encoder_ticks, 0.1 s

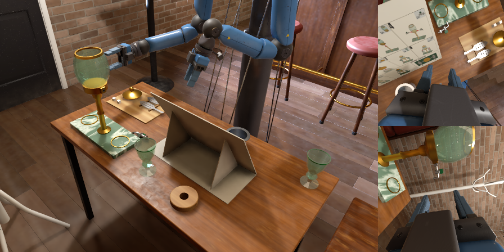R joints 22 -2 80 103 -43 162, 588 -259 997, 94 34 0, 0 1 100, 62. L joints -20 -16 131 0 -93 0, 382 107 1000, 36 -13 -92, -34 -94 0, 42. Torso joints 801. Base. Camera 980 984 1551, -45 -66 -59, -83 55 2
2297,2020,2958,3223,1559,3888,62,1820,1866,3537,2047,993,2049,42,801,0,0,2048

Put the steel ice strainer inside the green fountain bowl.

2299,2024,2952,3225,1556,3886,62,1814,1870,3535,2044,991,2053,42,801,-10,29,1999
